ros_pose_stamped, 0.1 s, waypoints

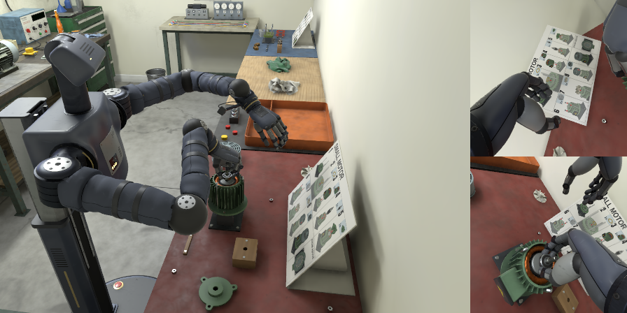R 468 50 173, -1 -2 -100, 93 38 -2, 23, tips 16 27 124, 25 65 125, 7 66 125, -10 43 56, -22 42 51. L 622 132 244, 35 -6 -93, -53 81 -25, 46, tips 15 -16 124, 21 -77 126, 4 -78 125, -13 -78 122, -28 -80 109. Base. Camera 513 -932 873, -1 84 -54, 100 1 -1
right_pose: {position: {x: 0.4677, y: 0.0502, z: 0.1733}, orientation: {x: 0.557, y: 0.831, z: -0.010, w: 0.000}}
right_gripper: {position: 0.0230}
right_thumb: {thumb_x: 0.0160, thumb_y: 0.0272, thumb_z: 0.1243}
right_index: {index_x: 0.0248, index_y: 0.0646, index_z: 0.1254}
right_middle: {middle_x: 0.0070, middle_y: 0.0659, middle_z: 0.1255}
right_ring: {ring_x: -0.0099, ring_y: 0.0428, ring_z: 0.0561}
right_little: {little_x: -0.0219, little_y: 0.0416, little_z: 0.0509}
left_pose: {position: {x: 0.6218, y: 0.1320, z: 0.2436}, orientation: {x: -0.297, y: 0.938, z: -0.083, w: 0.162}}
left_gripper: {position: 0.0462}
left_thumb: {thumb_x: 0.0153, thumb_y: -0.0164, thumb_z: 0.1240}
left_index: {index_x: 0.0211, index_y: -0.0774, index_z: 0.1256}
left_middle: {middle_x: 0.0037, middle_y: -0.0778, middle_z: 0.1251}
left_ring: {ring_x: -0.0129, ring_y: -0.0777, ring_z: 0.1220}
left_little: {little_x: -0.0277, little_y: -0.0796, little_z: 0.1094}
base: {forward: 0.0000, left: 0.0000, turn_left: 0.000}

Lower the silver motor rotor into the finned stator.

right_pose: {position: {x: 0.4669, y: 0.0501, z: 0.1718}, orientation: {x: 0.561, y: 0.828, z: -0.008, w: 0.001}}
right_gripper: {position: 0.0088}
right_thumb: {thumb_x: 0.0204, thumb_y: 0.0653, thumb_z: 0.1073}
right_index: {index_x: 0.0212, index_y: 0.0452, index_z: 0.1184}
right_middle: {middle_x: 0.0049, middle_y: 0.0461, middle_z: 0.1163}
right_ring: {ring_x: -0.0100, ring_y: 0.0430, ring_z: 0.0561}
right_little: {little_x: -0.0208, little_y: 0.0398, little_z: 0.0523}
left_pose: {position: {x: 0.6208, y: 0.1319, z: 0.2442}, orientation: {x: -0.296, y: 0.938, z: -0.083, w: 0.162}}
left_thumb: {thumb_x: 0.0156, thumb_y: -0.0158, thumb_z: 0.1239}
left_index: {index_x: 0.0214, index_y: -0.0772, index_z: 0.1256}
left_middle: {middle_x: 0.0037, middle_y: -0.0777, middle_z: 0.1251}
left_ring: {ring_x: -0.0128, ring_y: -0.0786, ring_z: 0.1219}
left_little: {little_x: -0.0276, little_y: -0.0797, little_z: 0.1094}
